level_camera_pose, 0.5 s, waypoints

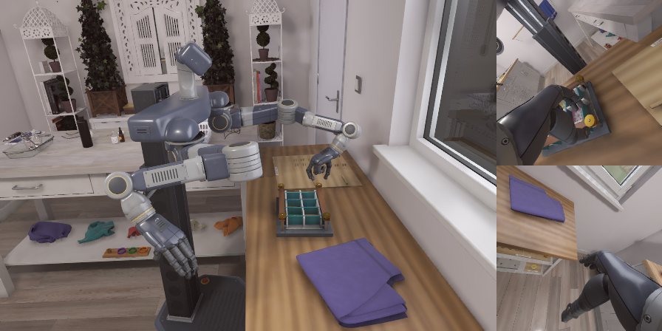R -217 553 685, 0 100 0, 90 0 -43, 96, tips 15 -12 123, 21 106 124, 4 106 125, -13 107 122, -28 104 102. L 269 627 1296, -4 100 0, 100 4 4, 40, tips 15 -19 125, 24 -75 125, 7 -75 125, -10 -40 66, -21 -39 60. Base. Camera 755, -2 40 92, 100 5 0
R446638421500600500590500457096t500500500i500500500m500500500r500500500l500500500 L567657574496600500600504504040t500500500i500500500m500500500r500500500l500500500 B500500500

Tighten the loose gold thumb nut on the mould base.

L567656575496600500599504510040t500501500m500499500l500500499
